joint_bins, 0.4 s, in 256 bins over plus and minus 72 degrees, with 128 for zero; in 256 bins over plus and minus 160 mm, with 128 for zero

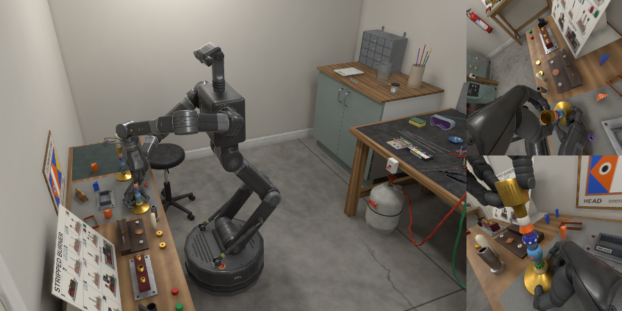R joints 58 0 -80 65 -125 27 -119, 486 239 865, -24 69 -69, 94 34 1, 36, tips 15 11 112, 15 82 114, 6 43 74, -10 40 66, -22 39 60. L joints 120 35 -126 92 105 -90 152, 484 244 1032, 8 -30 -95, 25 -92 31, 25, tips 15 -26 124, 24 -66 126, 6 -65 125, -10 -40 63, -21 -39 57. Torso joints 326. Base. Camera 523 1670 1943, -29 -81 -51, -94 34 -1

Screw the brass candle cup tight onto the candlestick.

128 128 128 128 128 128 128 90 128 128 128 128 128 128 128 128 128 128 128 128 128 128 128 128 130 129 132 120 131 107 25 129 126 127 128 129 127 128 129 128 128 128 125 129 128 126 128 128 128 128
